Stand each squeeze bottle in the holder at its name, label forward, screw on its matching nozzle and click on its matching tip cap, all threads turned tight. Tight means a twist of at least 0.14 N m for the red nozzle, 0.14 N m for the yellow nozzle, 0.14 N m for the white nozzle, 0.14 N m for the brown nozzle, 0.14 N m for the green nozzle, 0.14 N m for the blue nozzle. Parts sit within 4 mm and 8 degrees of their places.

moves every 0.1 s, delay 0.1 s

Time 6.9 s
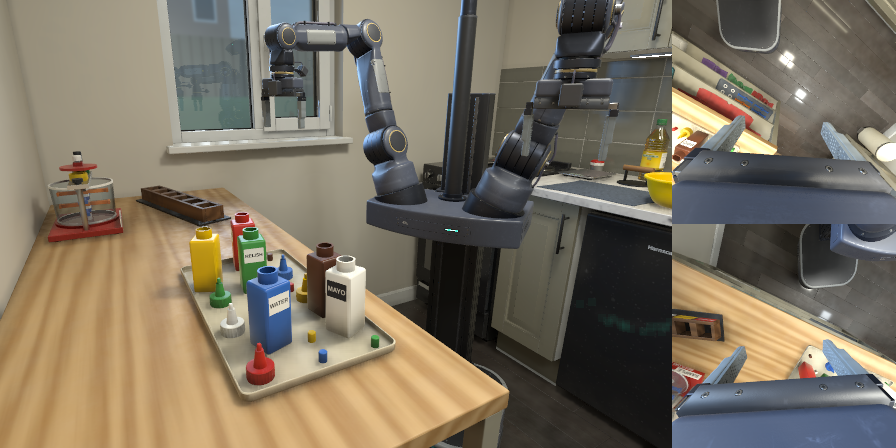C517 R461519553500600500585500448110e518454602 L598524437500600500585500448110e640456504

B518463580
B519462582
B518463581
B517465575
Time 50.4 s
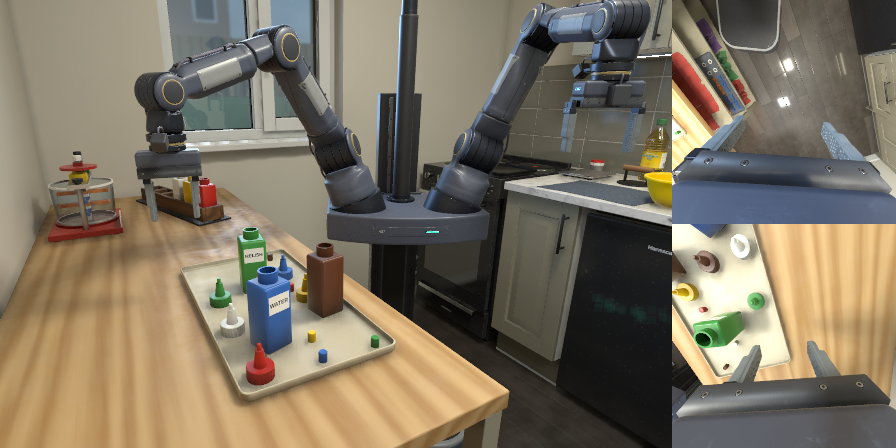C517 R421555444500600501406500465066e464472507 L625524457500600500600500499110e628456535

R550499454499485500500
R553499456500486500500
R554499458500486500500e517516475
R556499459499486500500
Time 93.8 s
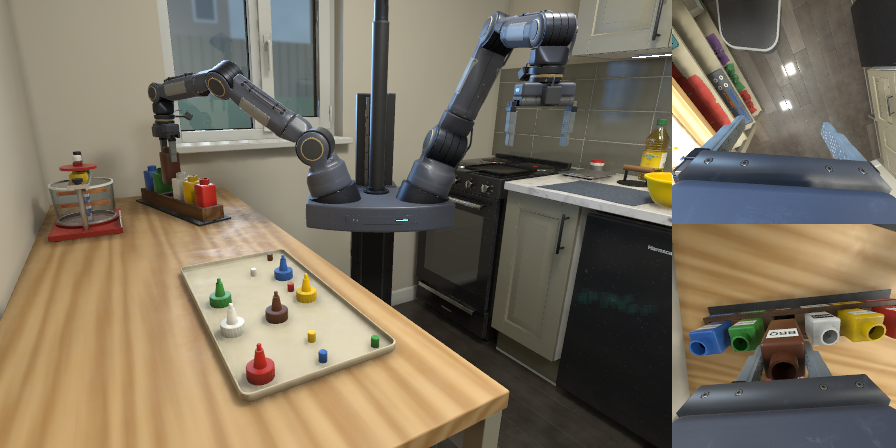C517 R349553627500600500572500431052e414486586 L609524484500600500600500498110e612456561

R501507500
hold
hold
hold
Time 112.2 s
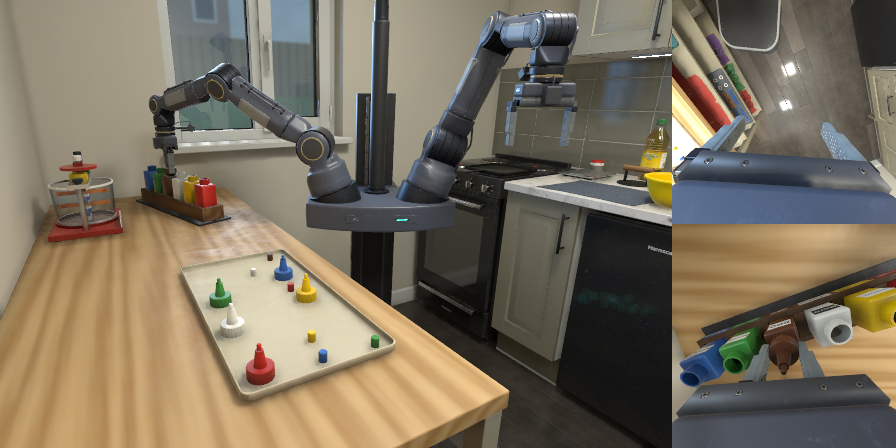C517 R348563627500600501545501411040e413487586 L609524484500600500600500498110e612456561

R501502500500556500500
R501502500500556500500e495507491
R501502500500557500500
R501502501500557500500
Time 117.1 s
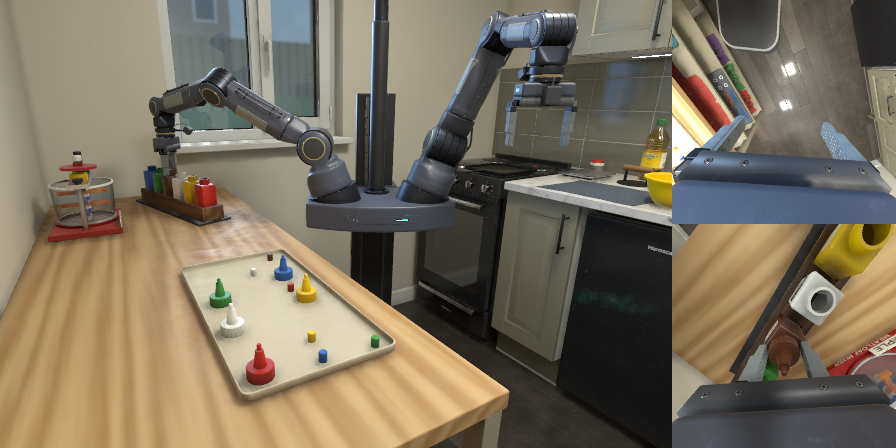C517 R348565627500600500491500400048e411490582 L609524484500600500600500498110e612456561

R501499500500441500500
R501499501500440500500
R501499501499441500500
R501499501499440500500
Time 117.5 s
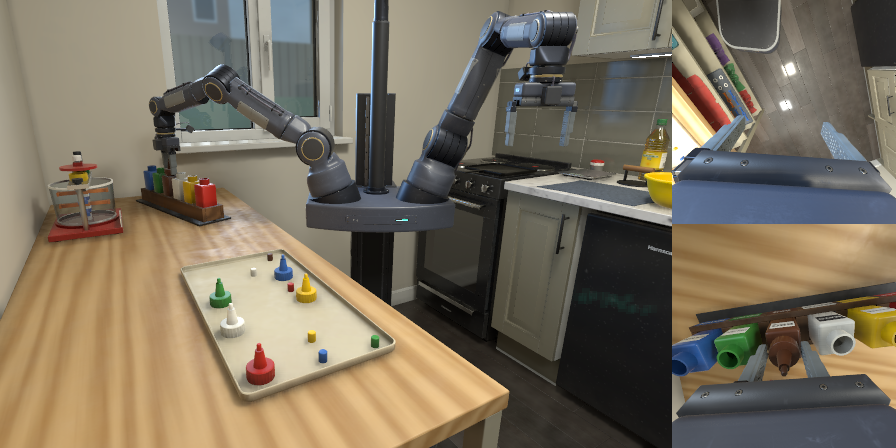C517 R348564627500600500575500434048e412488585 L609524484500600500600500498110e612456561

R501499500500441500500e502497504
R501499500500441500500
R501499500500441500500
R501499501500440501500
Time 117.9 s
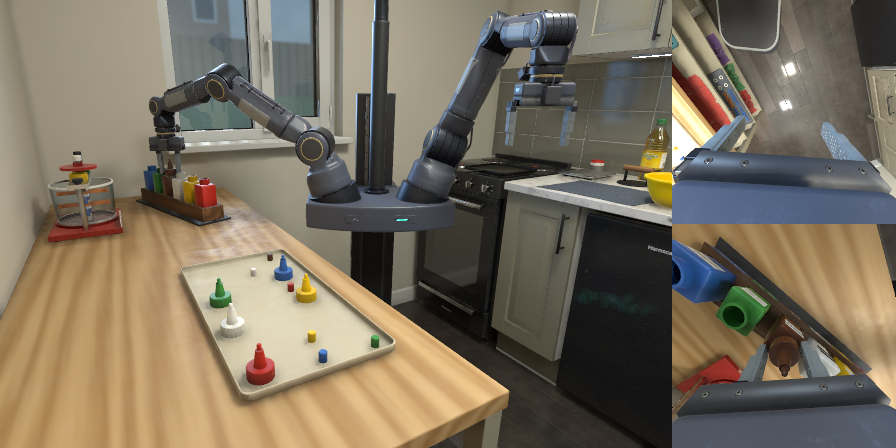C517 R348564627501600500599499511048e413487588 L609524484500600500600500498110e612456561

R501499501500441501500
R501499500500457500500
R501499500500480500500
hold
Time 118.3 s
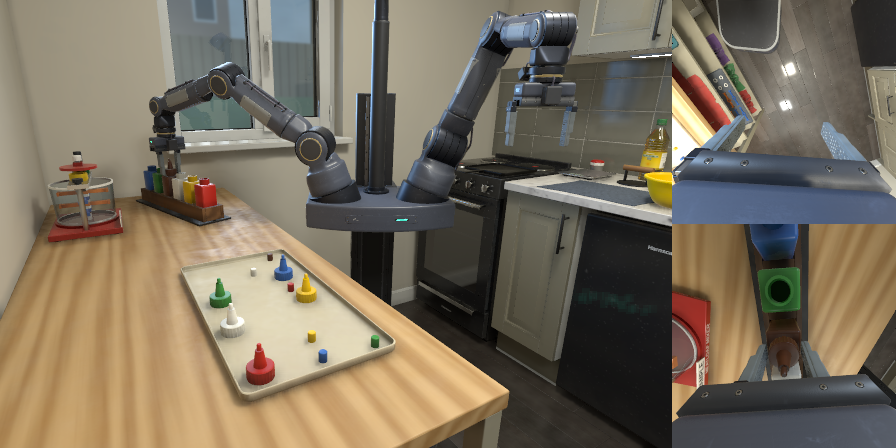C517 R348564627500600500564500577048e415486591 L609524484500600500600500498110e612456561

hold
R501499501500501500483
hold
R501499501500500500500
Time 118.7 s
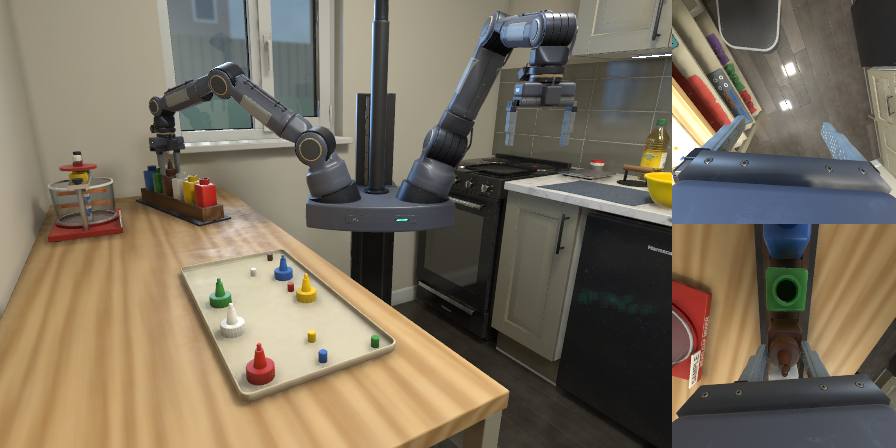C517 R348564627500600500561500579048e415486591 L609524484500600500600500498110e612456561

hold
hold
hold
R502499500500501500500
R502500500500516500500
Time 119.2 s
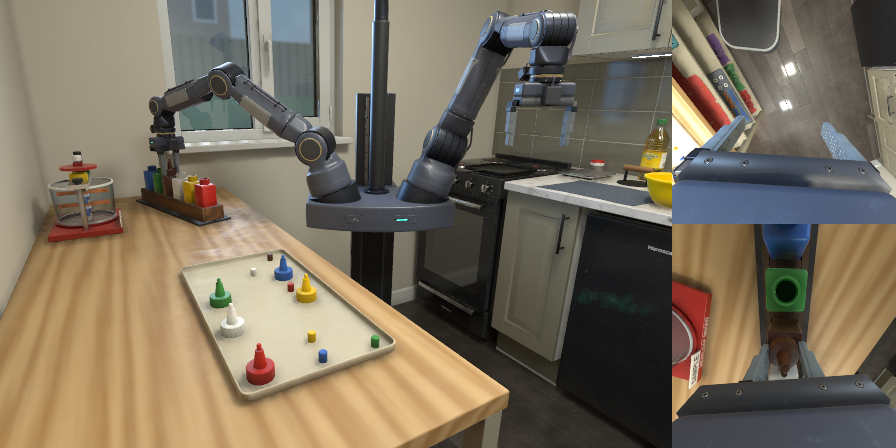C517 R348564627500600500561500580040e415486591 L609524484500600500600500498110e612456561

R501500500500537500500
R501500500500552500500
R501500500500555500500
R501500500500557500500
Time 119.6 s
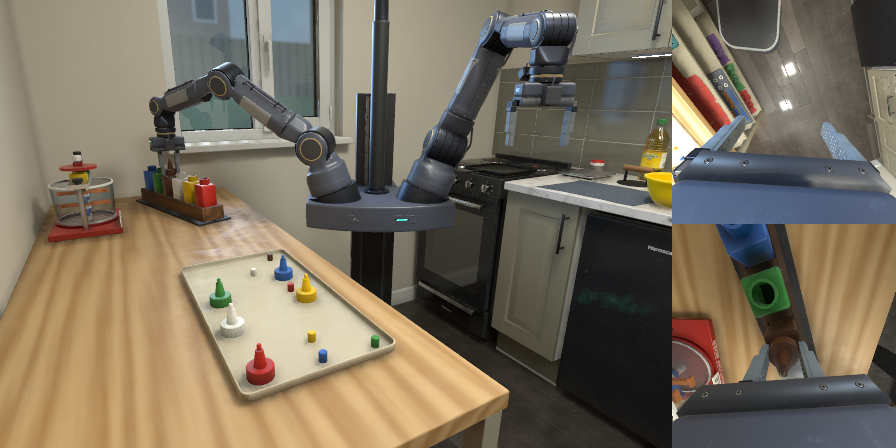C517 R348564627500600500588500547040e414486589 L609524484500600500600500498110e612456561

R501500500500556500500
R501500500500556500500e496506491
R501500500500556500500
R500500500500556500500
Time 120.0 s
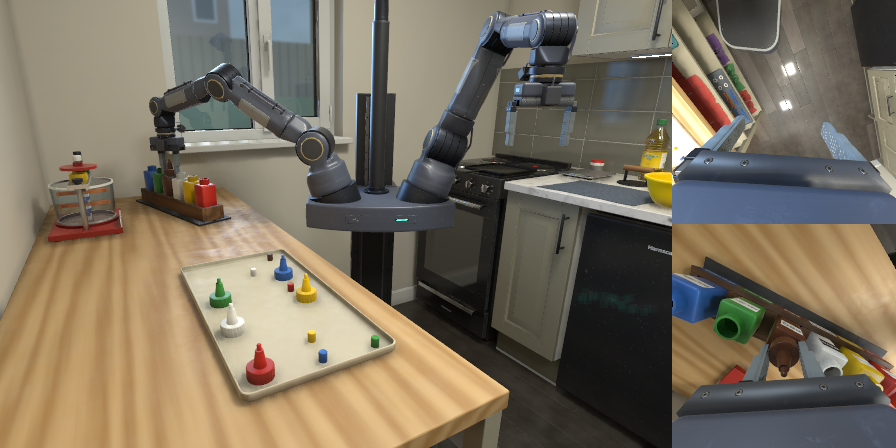C517 R348565627500600500595500469040e413487586 L609524484500600500600500498110e612456561

R500500500500556500500
R501500501499557501500
R501500501500556501500
R500500501500556500500
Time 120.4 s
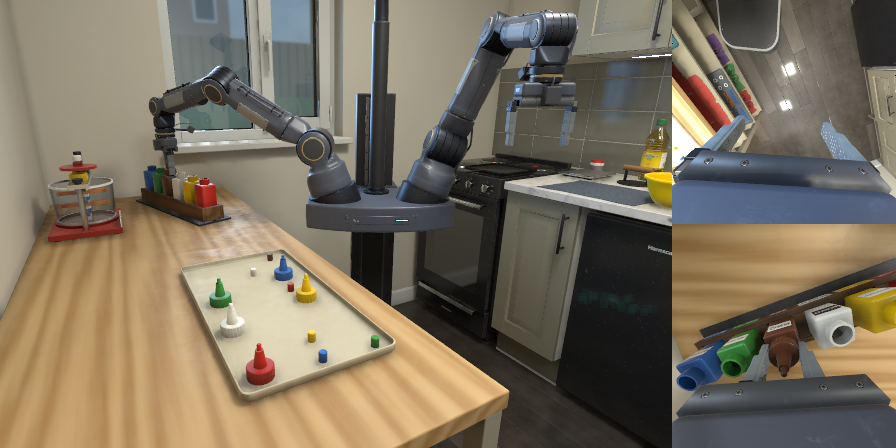C517 R349565627500600500545500411040e411489584 L609524484500600500600500498110e612456561

R500500500500556500500
R500500501500557501500
R501500501500557501500e496506491
R500500501500556500500
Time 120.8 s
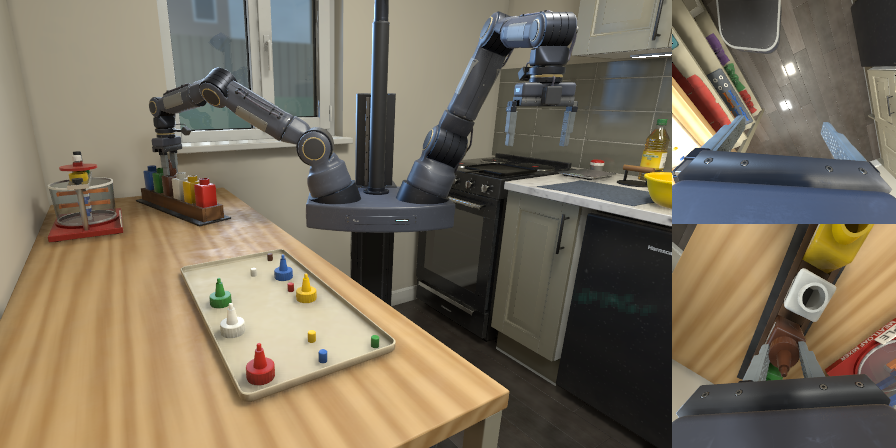C517 R348565627501600500477500403040e410491582 L609524484500600500600500498110e612456561

R500500501500556500500
R501500501500557500500
R501500501501557501500
R501500501501556500500
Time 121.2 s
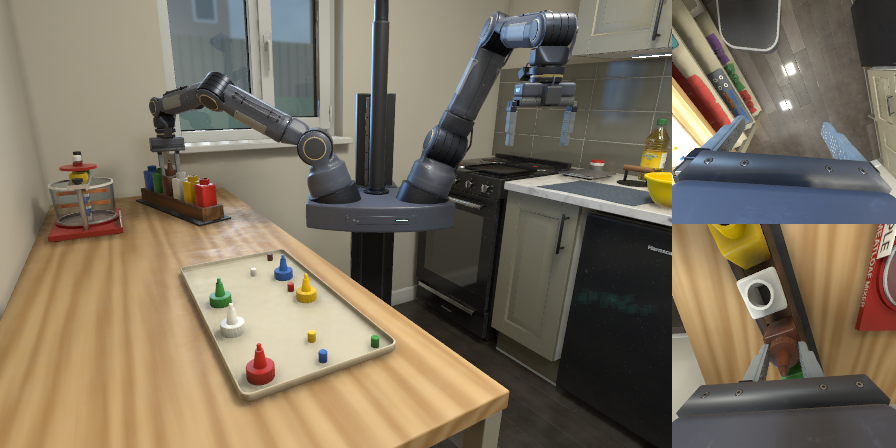C517 R348565627500600499410500457040e409494579 L609524484500600500600500498110e612456561

R501500501500556500500
R501500501500556500500
R501500501500556500500e496508493
R501500501500557500500
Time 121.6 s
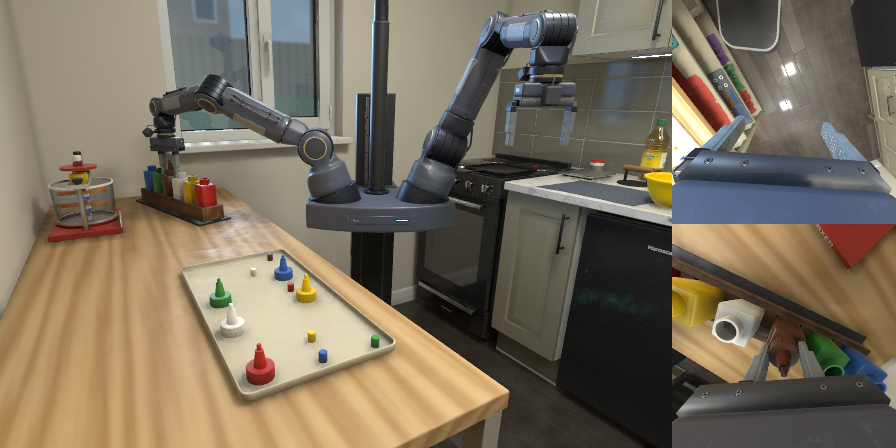C517 R348565627500600500406500534040e408496577 L609524484500600500600500498110e612456561

R501500501500557500500
R501500501501557500500
R501500501500556500500
R501500501500546500500
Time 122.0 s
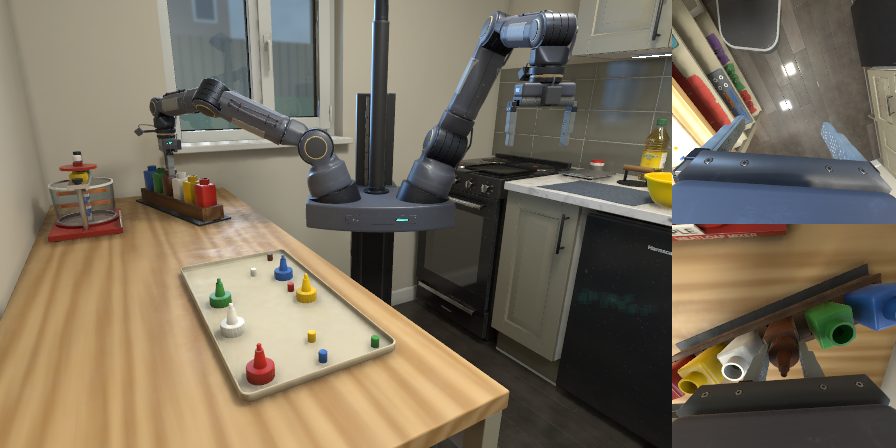C517 R348565627500600500451500587040e406499575 L609524484500600500600500498110e612456561

R501500501500533500500
R501500500500523500500
R501500501500520500500
R501500501500520500500e498506497
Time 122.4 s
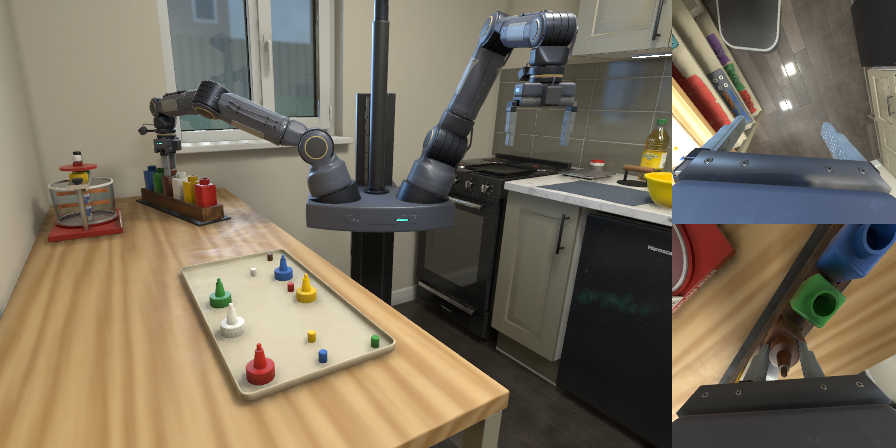C517 R348565627500600500510500600040e406500574 L609524484500600500600500498110e612456561

R501500500500520500500
R501500500500519500500
R501500501500520500500
R501499501500516500500
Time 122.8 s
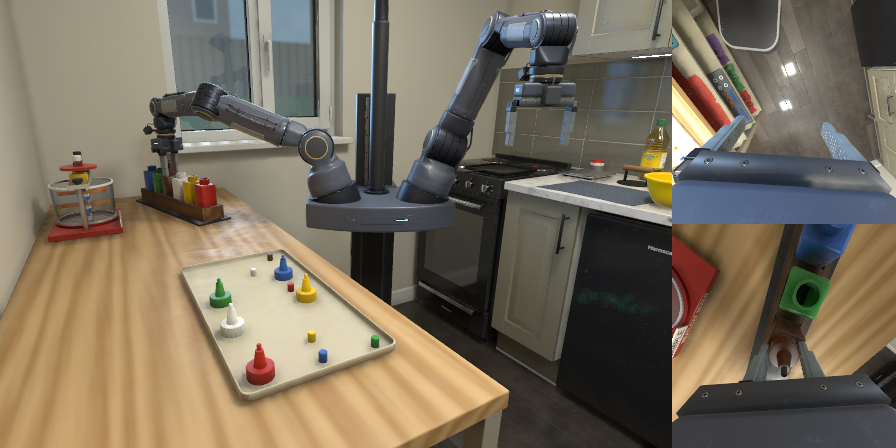C517 R348565627500600500537500593040e405502573 L609524484500600500600500498110e612456561

R501499501500512500500
R501499501500499500500
hold
hold
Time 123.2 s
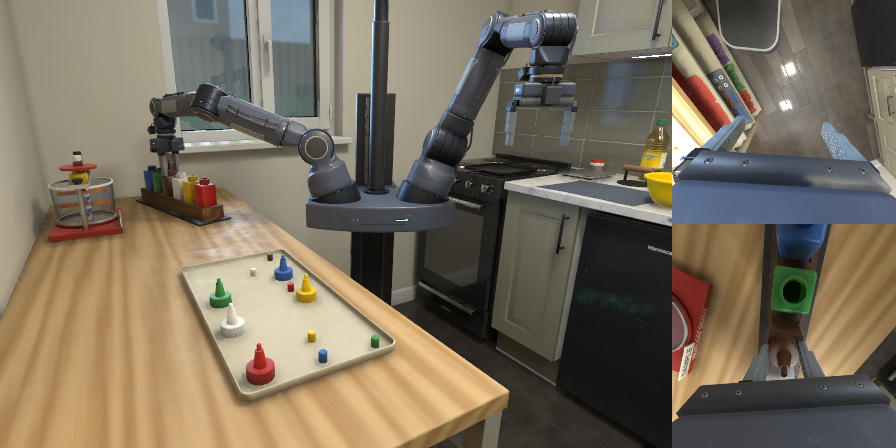C517 R348565627500600500551500586040e405502573 L609524484500600500600500498110e612456561

hold
R501499500
R501499500500500500514
hold
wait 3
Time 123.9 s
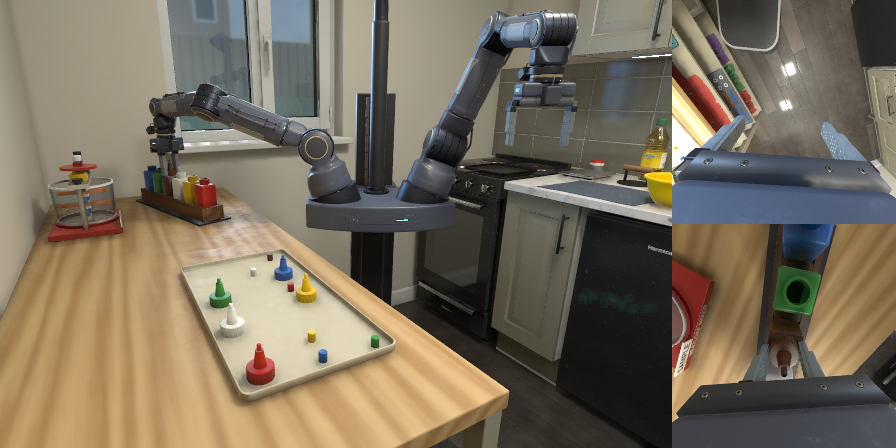C517 R348565627500600500547500588045e405502573 L609524484500600500600500498110e612456561

hold
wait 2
R501492501
R501483500
R502467499500499500500
